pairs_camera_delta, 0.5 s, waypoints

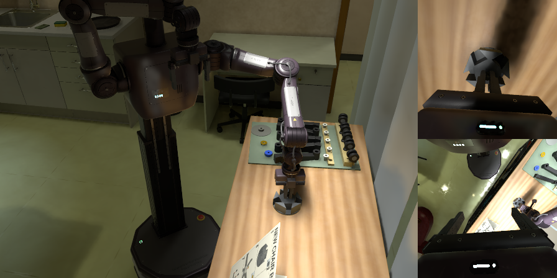R -60 -194 1259, 4 82 58, 89 -29 35, 110. L 318 226 1514, 4 82 57, 100 -2 -4, 8. Base. Camera 1127, -4 -82 -58

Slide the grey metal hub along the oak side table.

R: position x=+0 y=+0 z=+0 rotation rx=+0.0 ry=+0.0 rz=-0.1 | L: position x=+0 y=+1 z=+1 rotation rx=-0.1 ry=-0.4 rz=-0.2 grip=+22
